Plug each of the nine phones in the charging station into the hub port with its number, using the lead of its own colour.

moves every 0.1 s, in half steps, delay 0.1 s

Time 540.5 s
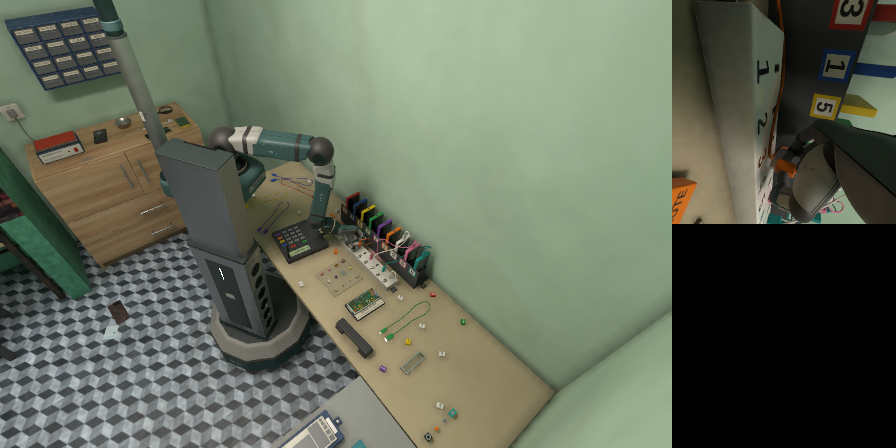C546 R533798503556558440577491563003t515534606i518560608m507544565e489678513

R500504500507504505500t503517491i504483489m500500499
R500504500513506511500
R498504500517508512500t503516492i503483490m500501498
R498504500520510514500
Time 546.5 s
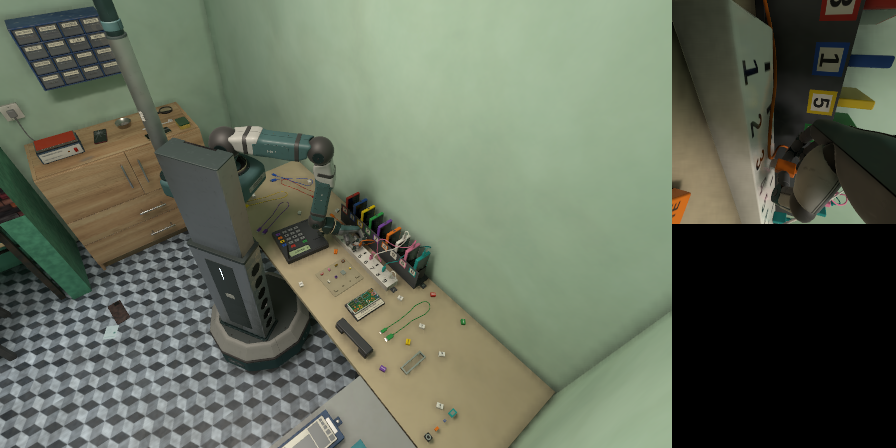C546 R533798503554562442579487560002t514535606i518559607m507545563e489678513

R500502500496498500500t504515492i503485492
R498502502494496499500t504511494i502488494
R496502502494496499500t504509495i502490495
R496502502494496499500t503508496i502492496
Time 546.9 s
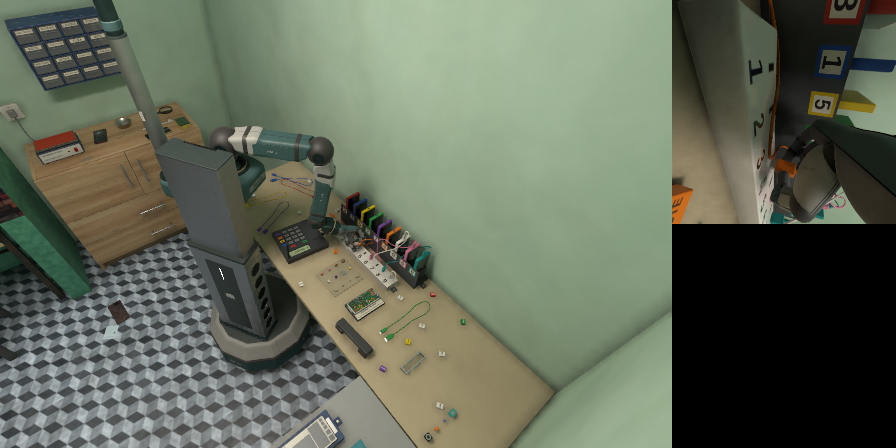C546 R533798503555560442578488561003t515535606i518559607m507545563e489678513

R496504502t502507497i501493496
R496504502t502506498i501494497
R496504502t502505498
R496504502
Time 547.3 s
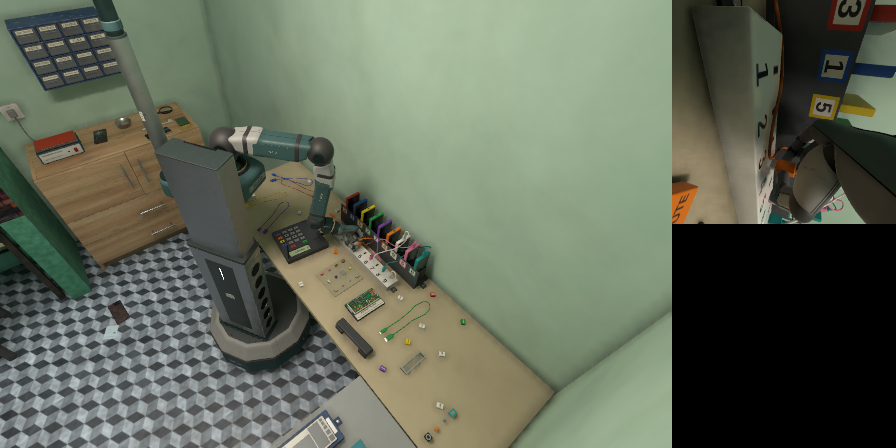C546 R533798503556558441577489563003t515534606i518560608m507545563e489679514

R496504502t501504498i501494497
R498504502t501504499
R500504502
R502504500
